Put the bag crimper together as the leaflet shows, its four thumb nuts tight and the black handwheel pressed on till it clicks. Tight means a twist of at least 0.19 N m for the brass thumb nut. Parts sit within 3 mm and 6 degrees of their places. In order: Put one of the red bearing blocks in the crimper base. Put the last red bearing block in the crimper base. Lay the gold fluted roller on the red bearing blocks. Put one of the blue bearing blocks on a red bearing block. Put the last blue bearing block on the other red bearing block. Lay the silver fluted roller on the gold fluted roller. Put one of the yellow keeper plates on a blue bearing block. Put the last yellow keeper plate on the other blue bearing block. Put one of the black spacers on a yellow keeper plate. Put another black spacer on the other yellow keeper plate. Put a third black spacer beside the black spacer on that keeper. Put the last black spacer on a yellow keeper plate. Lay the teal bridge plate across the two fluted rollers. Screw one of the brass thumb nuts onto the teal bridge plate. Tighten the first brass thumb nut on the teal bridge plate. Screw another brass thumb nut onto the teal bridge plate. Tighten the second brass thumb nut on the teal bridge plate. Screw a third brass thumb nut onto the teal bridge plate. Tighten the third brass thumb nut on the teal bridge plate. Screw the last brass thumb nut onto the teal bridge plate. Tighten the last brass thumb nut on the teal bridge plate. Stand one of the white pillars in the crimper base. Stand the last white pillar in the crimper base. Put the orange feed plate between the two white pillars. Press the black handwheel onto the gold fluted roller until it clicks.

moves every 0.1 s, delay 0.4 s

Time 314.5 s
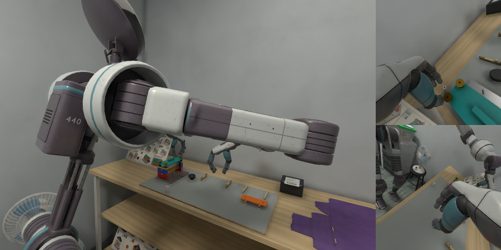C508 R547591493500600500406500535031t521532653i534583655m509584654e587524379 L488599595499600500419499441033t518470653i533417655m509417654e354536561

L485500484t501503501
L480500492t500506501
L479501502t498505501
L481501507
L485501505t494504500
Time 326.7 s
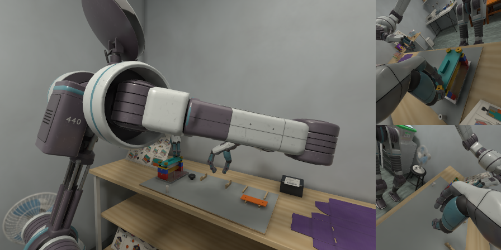C508 R547590493500600500406500535031t521532653i534583655m509584654e587523379 L482600586507600498473504596012t528459653i535425655m508428653e378542564

L498501500501502500500
L499501500501510500500t495473489m500508496
L499501500500515500500
L499501500500512501500
hold
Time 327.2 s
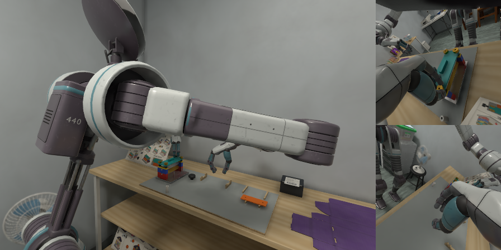C508 R547590493500600500406500535031t521532653i534583655m509584654e587523378 L482600586507600498477503597012t529459653i534424655m508429653e380541564

Lt493474490
hold
L499500500500500500500
hold
hold
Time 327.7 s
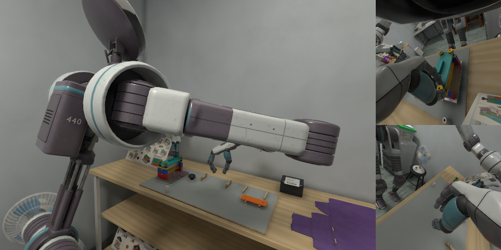C508 R547590493500600500406500535031t521532653i534583655m509584654e587523379 L482600586506600498492503600012t529459652i534424655m508429653e384541564

hold
L500500500500500500500
Lt492474490
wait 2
Lt496477492i498515495m500507497
Lt496489497i499507498m500503499
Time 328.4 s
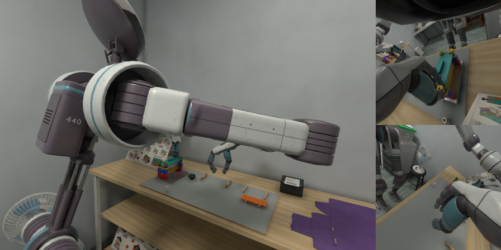C508 R547590493500600500406500535031t521532653i534583655m509584654e587523379 L482600586506600497491503600012t529459652i534424655m508429653e384542564

Lt499500500i499500500m500499500
Lt500501500i499499500
Lm500499500
Lt499500500i500499500m500499500
Lt499501500i500498500m500498500
Lt497506500i500494499m500492500
Lt494508500i500494499m501489501
Lt493507500i500496499m501489501
Lt495502500i500499500m501496501
L500493499500501500500t497499500
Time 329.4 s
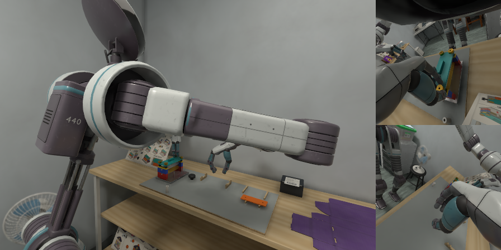C508 R547590493500600500406500535031t521532653i534583655m509584654e587523378 L482600586506600497491503600020t529463653i534420655m508425653e384541564

L499484497i500501500
L499476490500500501500
L498473482
L499481481500500501500
L499494485500499501500
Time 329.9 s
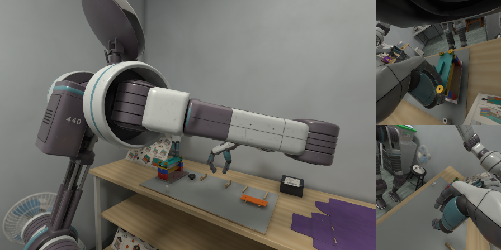C508 R547590493500600500406500535031t521532653i534583655m509584654e587523378 L482595585506600498492503600031t522468653i534416654m509416654e384541564

L499503492
L500503497
hold
hold
L500500500
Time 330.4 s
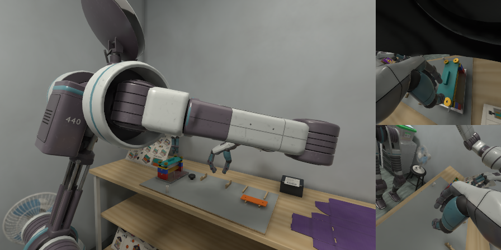C508 R547590493500600500406500535031t521532653i534583655m509584654e587523378 L482590578504600498491502600030t522467653i534417654m509416654e380539565

hold
hold
L499500500
hold
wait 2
Li500499500
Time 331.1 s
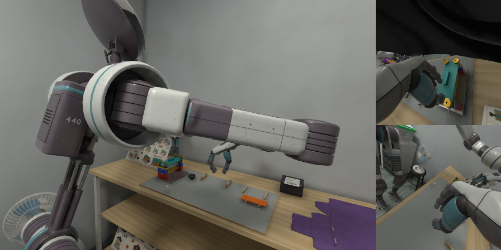C508 R547590493500600500406500535031t521532653i534583655m509584654e587523378 L482590578505600498491503600030t522467653i534417654m509416654e380539564

Lt500507502i499491503m499507496
Lt499522503i496477503m498521480
Lt500537501i491463500m498527459
Lt500538498i492466497m500520453
Lt501526496i493477496m501509461
Lt500512497i495490497m501502483
Lm501502492
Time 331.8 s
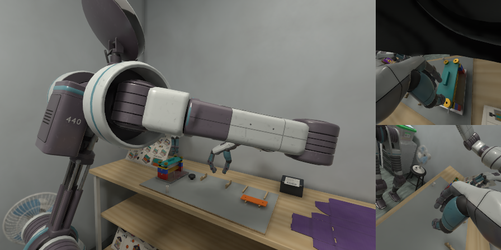C508 R547590493500600500406500535031t521532653i534583655m509584654e587523378 L481590578505600498491503600044t521481656i532401658m508431642e380539564

Lm500500496
L500500497t500497501i500502501
L499501485500500501500t500493501i500506502m500499498
L498502472500499502500t500490501i500509502e490500499
L497503459500498503500t500489501i500510501e486501498
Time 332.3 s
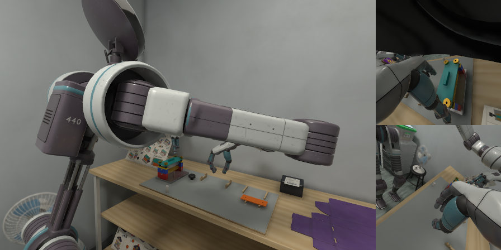C508 R547590493500600500406500535031t521532653i534583655m509584654e587523378 L481590578505600498491503600084t521513652i522371653m508447596e380539564

L497502452500497503500t500490500i500510500e486503498
L496503448500498503500t500489500i500509499e487505497
L496504448499498503500t500490500i500510500e489505497
L497503449499497503500t500490500i500510500
L497504449499497503500t500490500i500511500
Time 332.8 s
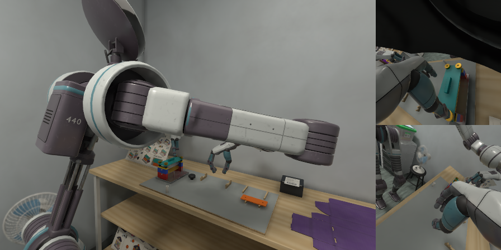C508 R547590493500600500406500535031t521532653i534583655m509584654e587523378 L481591565501600498489502599067t521502654i522383655m509446593e375540564

L496504448499498503500t500491500i500511500
L496504448499498503500t500491500i500511500
L497503448499497502500t500491500i500511500
L497505449499497502500t500491500i501511500e502507498
L496510450499498503500t500491500i500506500e504508498
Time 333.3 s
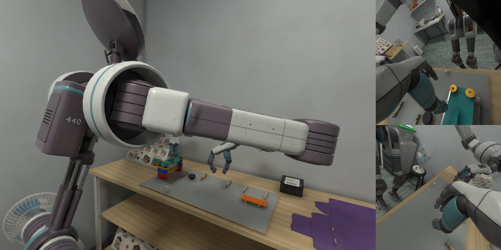C508 R547590493500600500406500535031t521532653i534583655m509584654e587523378 L479593538496600499484500599044t521486654i522399655m509446593e371543562

L497519457499498503500t500490500i501506500e505512496
L498533472t500497499i500506499m500500499e502517493
L499543487i500501500m499500500e499519492
L500539497t500499500i500501500m499500500
L500527500t501493499i501506499m500500499
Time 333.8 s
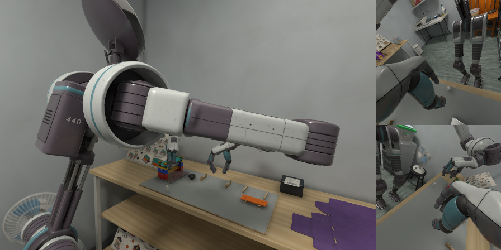C508 R547590493500600500406500535031t521532653i534583655m509584654e587523378 L477596511490600499480499598023t521473654i522413655m509446593e373548561

L500513500t500501500i500501500m501500500
Lt500499500
Lm500500501
hold
L500501501
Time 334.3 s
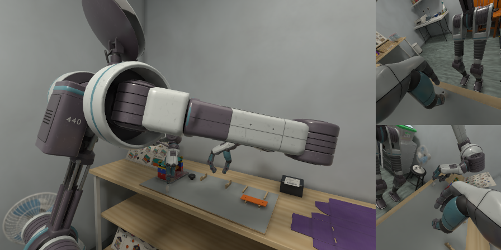C508 R547590493500600500406500535031t521532653i534583655m509584654e587523378 L477613506489599498479500598014t522467653i523419654m508446592e373555558

L500505501
L499510500
L499515500
L500517500500499500500
L500515500
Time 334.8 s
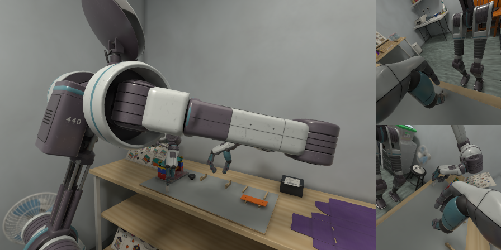C508 R547590493500600500406500535031t521532653i534583655m509584654e587523378 L477614506490599498479500598016t522468653i523417655m508446593e373555558

L500511500
hold
hold
hold
Lt500497500i500502500
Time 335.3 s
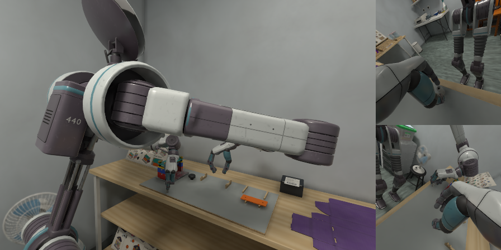C508 R547590493500600500406500535031t521532653i534583655m509584654e587523378 L477622506490599498478500598016t522468653i523417655m508446593e372558556

Lt500495500i501505500
hold
Lt499496500i500505500
Lt499496500i500504500
Li500504500
Lt500496500i500505500
Lt500496500i500505500
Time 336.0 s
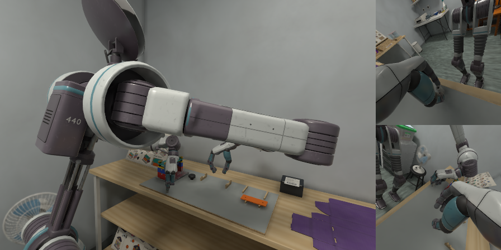C508 R547590493500600500406500535031t521532653i534583655m509584654e587523378 L477622506490599498479500598009t522463653i524422655m508446593e372558556

Lt501500500i500501500
Lt501496498i501505498m500500499
Lt501491497i501509496m500501496
Lt501488496i502511496
L500497501500501500500t501489497m500500496
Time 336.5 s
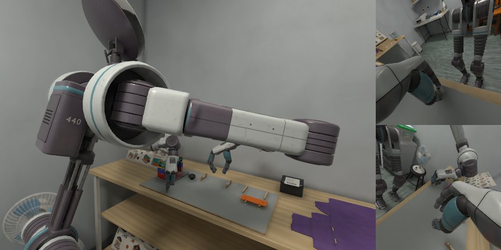C508 R547590493500600500406500535031t521532653i534583655m509584654e587523378 L477622506490599498479500598003t521459653i524426656m508446593e372558556

L501488505500503500500m500500496
L503480512500507500500t502491498i501508498m500500496
L505478525500514500500t502495499i500505499m500500496
L507480535500520500500m500500496e524485509
L508482542500523501500t502494499i501507498m500500496
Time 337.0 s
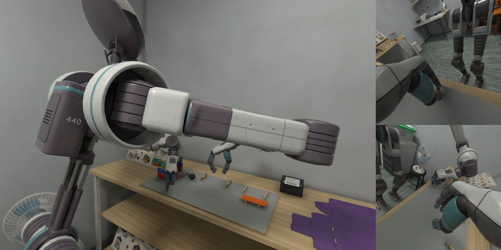C508 R547590493500600500406500535031t521532653i534583655m509584654e587523378 L477620507490599498480500598001t520458652i524428654m508446588e373557556

L508483543500524501500t502492498i501508497m500500496
L507484542500524501500t502491498i501509497
L507483542501524501500t503490497i502510497m500499498
L507484542501524501500m500498498e530473510
L507488539501522501500t503489497e528462513
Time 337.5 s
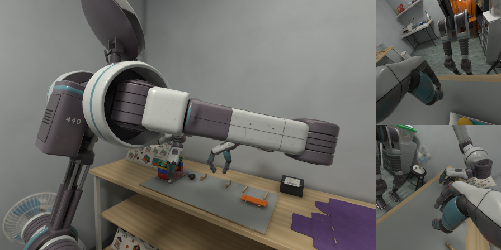C508 R547590493500600500406500535031t521532653i534583655m509584654e587523379 L479610522490600500510500599001t521458653i524427655m509446582e384551560

L506497530502517501500e522465510
L503505518502511501500e515478506
L501505508e507489503
Lt502491498i501510497
Lt502495499i500506498
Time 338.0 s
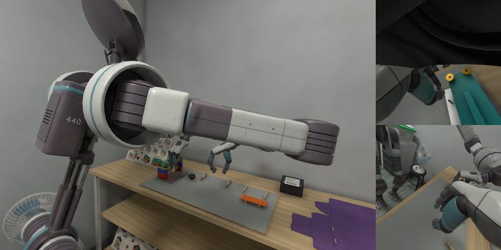C508 R547590493500600500406500535031t521532653i534583655m509584654e587523379 L483603543491600504549501587001t521458652i525428655m509444579e396538565

Lt502497500i500504499m500500501
Lt502496499
L500501499m500501502
L500502499500500501500
L500502499
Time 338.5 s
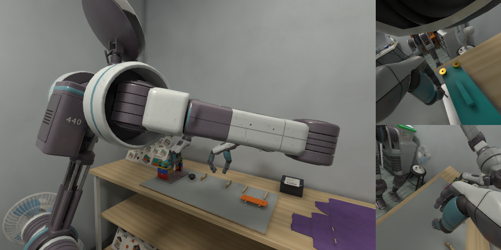C508 R547590493500600500406500535031t521532653i534583655m509584654e587523378 L483605546491599506555500584002t521458653i524427655m509444579e398535566

L500503500
L500504500
L500505500
L500505500
L500505500
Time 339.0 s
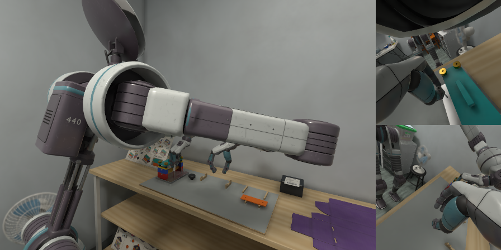C508 R547590493500600500406500535031t521532653i534583655m509584654e587523378 L483605546490599506555501584002t522458653i524427655m509445581e399535566

L500505500
L500504500
hold
L500501500
hold
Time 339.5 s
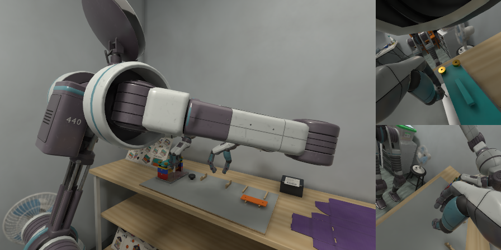C508 R547590493500600500406500535031t521532653i534583655m509584654e587523378 L483608546490599506555501584002t522458653i524427655m509445581e399537566

hold
L500505500
L500511500
L500517500
L500519500
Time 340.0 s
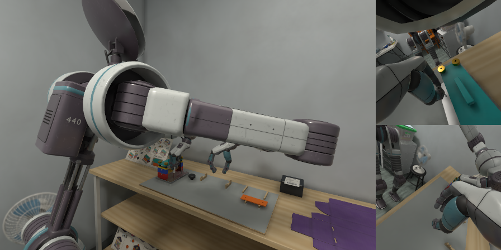C508 R547590493500600500406500535031t521532653i534583655m509584654e587523378 L483609546490599506554501584002t522458653i524427655m509445581e399537565

L500516500
L500512500
L500508500
L500505500
hold
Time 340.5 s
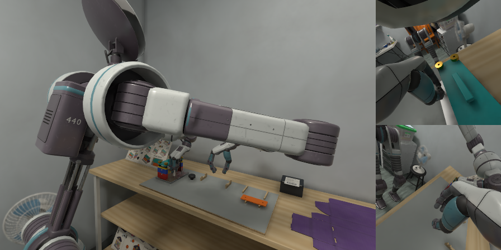C508 R547590493500600500406500535031t521532653i534583655m509584654e587524378 L483617546490599506554501584002t522458653i524427655m509445581e400541564

L500501500i501506498m500500501
Lt501496499i501505498
hold
Lt501496499i501504499
Lt500499500i500501500
Lt500501500i499500500
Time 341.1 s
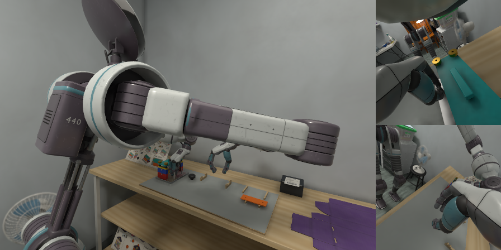C508 R547590493500600500406500535031t521532653i534583655m509584654e587523378 L483619546490599506554500584003t521459653i524426655m509445582e400542564

Li499500500
Lt500501500i500499500
Lt500501500i500499500
Lt500503500i500497500
Lt500507500i499491500m500500503
hold
Lm500503506
Lm500502505
Lm500501505
L500498500e501495501
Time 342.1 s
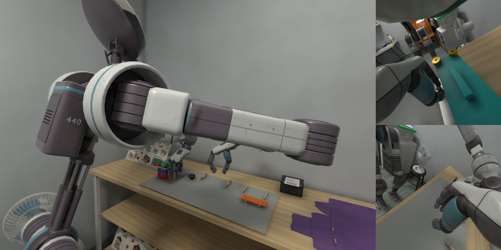C508 R547590493500600500406500535031t521532653i534583655m509584654e587523378 L483619546490599506554501584011t521464653i524421655m509445583e400542564

L500487500m500500503
L500473500m500499503
L500460500e496481506
L501453503e499467509
L504455514500500501500m500499501e505462508
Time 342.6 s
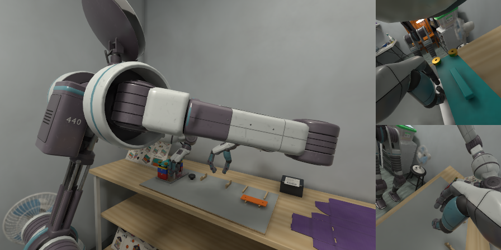C508 R547590493500600500406500535031t521532653i534583655m509584654e587523378 L483617546490599506555500584015t521467653i523416655m509447590e400540564

L506464528500500502500e511462506
L509478540501500503500e518464504
L511487548502500504500e524467502
L512493551502500504500e528470499
L513492551503500503500e529475497
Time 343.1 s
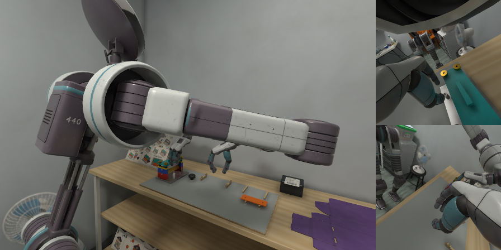C508 R547590493500600500406500535031t521532653i534583655m509584654e587523378 L484597550490599506555500584016t521467653i523416655m509446593e401524568

L513492550503500503500e532476495
L512493550504500503500e533484493
L512494551504501503500e535487490
L511498549504501503500e540491488
L510515540e538506487
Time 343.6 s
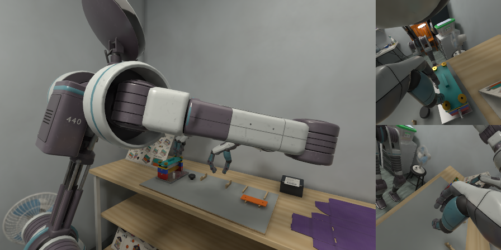C508 R547590493500600500406500535031t521532653i534583655m509584654e587523379 L490591578483598509554502584016t521467653i523416655m509446593e415510567

L507532528503500502500e533521487
L503546515e524529488
L501550505e516529490
L500543500
L500532499
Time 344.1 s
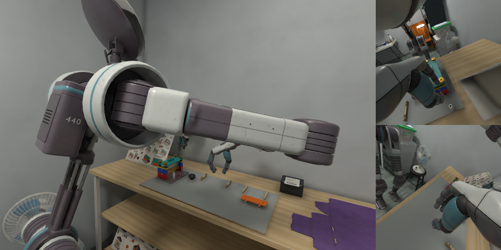C508 R547590493500600500406500535031t521532653i534583655m509584654e587523379 L494593599479597511554502584016t521467653i523416655m509446593e434511561

L501517499
L500507499
hold
hold
L500505499
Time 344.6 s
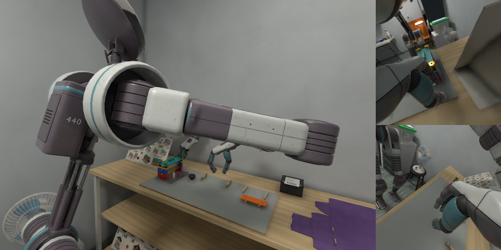C508 R547590493500600500406500535031t521532653i534583655m509584654e587523378 L495613602478597513554501584016t521467653i523416655m509446593e441523557

L500510499501501500500
L500516499
L500517500
L500516500
L500512500
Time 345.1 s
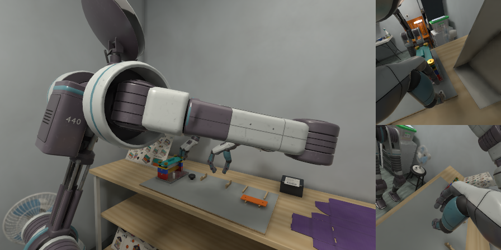C508 R547590493500600500406500535031t521532653i534583655m509584654e587523378 L495616601478597514555500584016t521467653i523416655m509446593e441524557

L500506500500500500500
L500502500
hold
hold
Lt500499500i500502500
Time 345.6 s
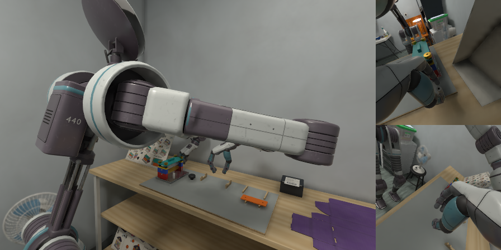C508 R547590493500600500406500535031t521532653i534583655m509584654e587523378 L495622601478597514555500584016t521467653i523416655m509446593e443529555

Lt500496500i500505500
Li500505500
Lt500496500i500506500
Lt500497500i501506500
Lt500497500i501506500
Lt500497500i501506500
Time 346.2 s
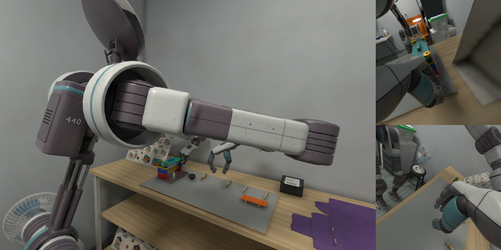C508 R547590493500600500406500535031t521532653i534583655m509584654e587523378 L495623601478597514555500584012t521465653i523419655m509446593e443529555

Lt500496500i501506500
Lt500499500i500504500
Lt500497499i500504498m500500499
Lt500492498i501508497m500500496
Lt501488497i502511496
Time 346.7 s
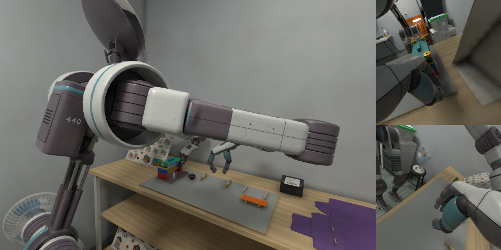C508 R547590493500600500406500535031t521532653i534583655m509584654e587523378 L495622601478597514555500584004t522460653i524428656m509446593e443529555

L500498500m500500496
L500487500t501488497i502512496m500500496
L500474500m500500496e492480508
L500459500m500500496e488470511
L500452497m500500496e485468512
